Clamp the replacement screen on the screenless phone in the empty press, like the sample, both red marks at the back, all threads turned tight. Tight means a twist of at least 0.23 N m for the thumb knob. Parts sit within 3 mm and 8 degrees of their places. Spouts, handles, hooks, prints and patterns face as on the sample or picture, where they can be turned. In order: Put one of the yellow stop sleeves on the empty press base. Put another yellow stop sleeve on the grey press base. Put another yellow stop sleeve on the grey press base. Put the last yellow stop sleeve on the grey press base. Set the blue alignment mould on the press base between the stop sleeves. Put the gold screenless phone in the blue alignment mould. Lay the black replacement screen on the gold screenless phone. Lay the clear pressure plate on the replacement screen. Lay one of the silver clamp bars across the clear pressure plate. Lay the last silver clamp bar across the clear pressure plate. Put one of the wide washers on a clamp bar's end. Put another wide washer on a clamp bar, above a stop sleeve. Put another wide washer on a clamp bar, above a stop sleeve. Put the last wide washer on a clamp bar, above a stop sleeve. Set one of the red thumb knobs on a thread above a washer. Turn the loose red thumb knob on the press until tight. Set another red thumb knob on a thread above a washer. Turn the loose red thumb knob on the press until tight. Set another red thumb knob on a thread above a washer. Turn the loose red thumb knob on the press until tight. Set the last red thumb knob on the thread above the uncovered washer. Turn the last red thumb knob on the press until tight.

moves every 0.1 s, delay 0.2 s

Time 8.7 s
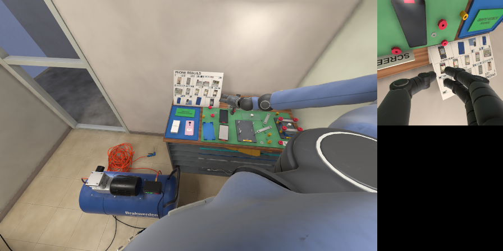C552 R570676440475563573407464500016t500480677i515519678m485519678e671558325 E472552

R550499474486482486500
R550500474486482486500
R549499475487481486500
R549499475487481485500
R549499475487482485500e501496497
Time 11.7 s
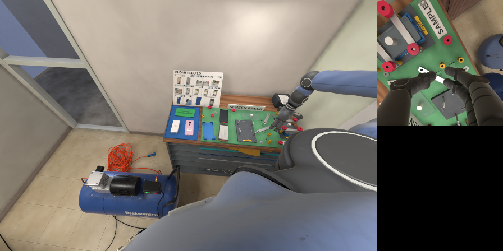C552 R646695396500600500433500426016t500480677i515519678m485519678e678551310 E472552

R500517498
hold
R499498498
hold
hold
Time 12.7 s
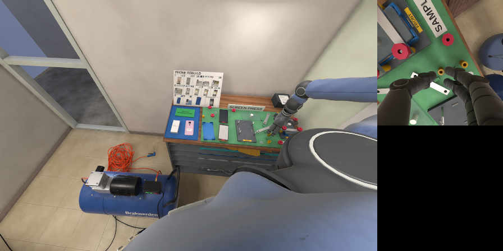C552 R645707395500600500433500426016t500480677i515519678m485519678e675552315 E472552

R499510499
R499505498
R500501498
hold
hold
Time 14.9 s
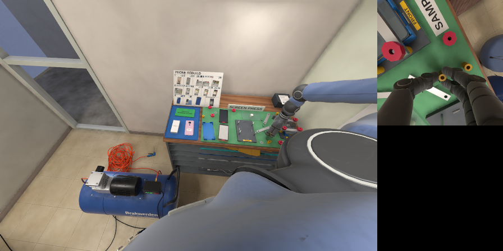C552 R645708394500600500435500424003t500487676i515513677m485513678e676551315 E472552

R486472498499493500500
R478473498499491500500
R468479497500490500500
R459485495500490500500
R454493495500489500500
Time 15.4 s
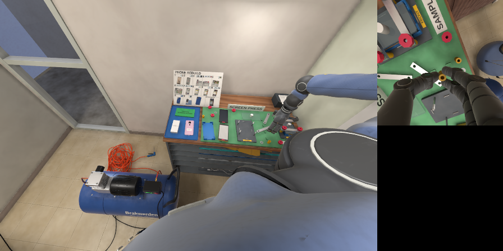C552 R638695394500600500446501416003t500487676i515513677m485513678e677550311 E472552

R454499495499489500500
R461503496499490500500
R471504496500493500500
R484502497500496500500
hold
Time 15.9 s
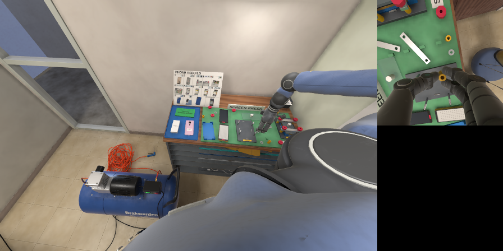C552 R616693392501600500463500407003t500487676i515513677m485513678e674552320 E472552

R499498498500500501500
hold
hold
R505501501
R509503502
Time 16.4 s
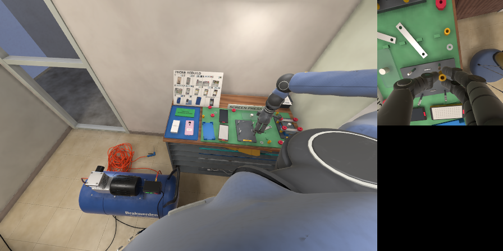C552 R614694392500600500465500406003t500487676i515513677m485513678e673552320 E472552

R507503501
R503502499
R500502498
R499502498
R499502498
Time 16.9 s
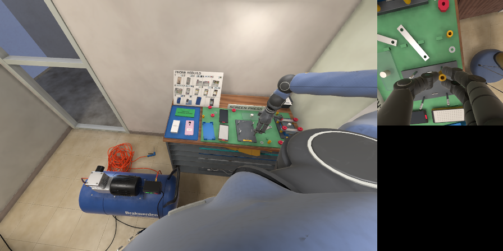C552 R617696393500600500465500406003t500487676i515513677m485513678e673552320 E472552

R500502498
R500501499
hold
hold
hold
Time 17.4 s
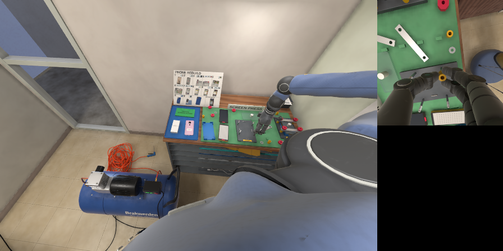C552 R617698393500600500465500406003t500487676i515513677m485513678e673553321 E472552

hold
R499509498
R499519498
R499522499
R500519499
R499513498
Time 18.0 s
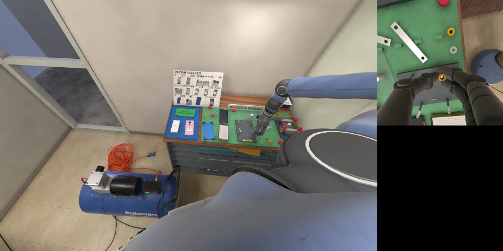C552 R617704393500600500465500406003t500487676i515513677m485513678e671554324 E472552

R499506498t500506498i500495499m500494498
R500501498t500502499i500498499m500498499
Rt500499500i500501500m500501500
Rt500498500i500502500m500502500
Rt500497500i500504500m500504500
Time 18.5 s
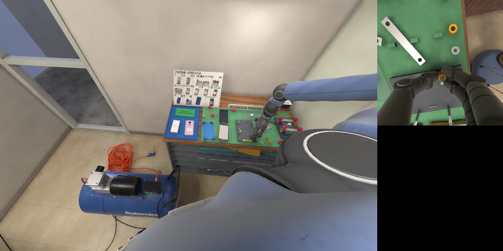C552 R617709393500600500465500406005t500485676i515513678m485514678e671555326 E472552

Rt500497500i500504500m500504500
hold
Rt500498500
Rt500498500
Ri500501500
hold
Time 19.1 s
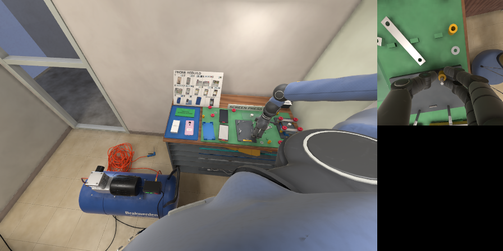C552 R617709393500600500465500406015t500480676i515518678m485518678e671555326 E472552

Rt500499500
hold
R499498499
R499493499
R499487498
R500480498500503500500
R502475497500506500500m500501500
R509473493500511500500e510496481
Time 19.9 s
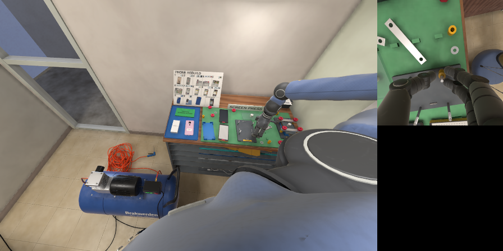C552 R617704392500600500463500407016t500480676i515518678m485518678e672554324 E472552

R518473488500516500500e512496474
R529481482500519500500e513493468
R537490477500522500500e512491467
R541503475499524500500e510494471
R537513477500523500500
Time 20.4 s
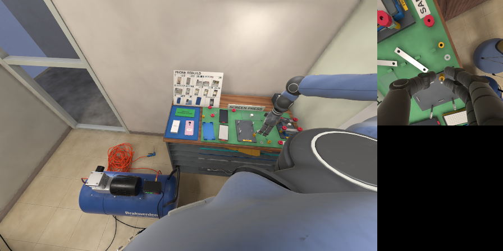C552 R629694386500600501437501422016t500480676i515518678m485519678e678550308 E472552

R525520484500519500500
R512522491500514500500
R504514497500508500500
hold
hold
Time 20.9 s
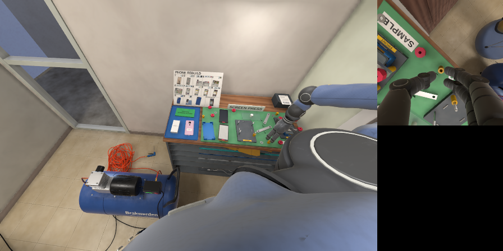C552 R640703379500600500416500445016t500480676i515518678m485519678e679549304 E472552

hold
hold
hold
R499506499
R498514499
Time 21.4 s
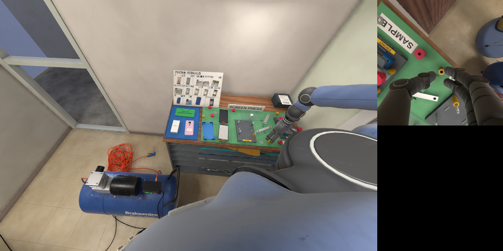C552 R640703379500600500416500445016t500480676i515518678m485519678e680549304 E472552

R498517499
R499515499
R500511498
R499506499
R499501499
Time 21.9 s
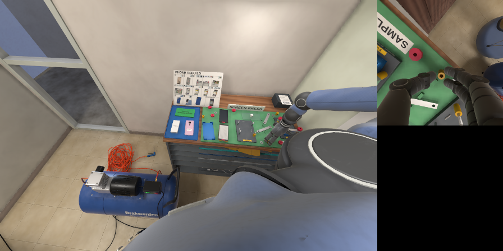C552 R640712379500600500416500445016t500480676i515518678m485519678e678550309 E472552

hold
Rt500504500i500497500m500496500
Rt500505500i500496500
Rt500505500m500496500
Rt500505500i500496500m500496500
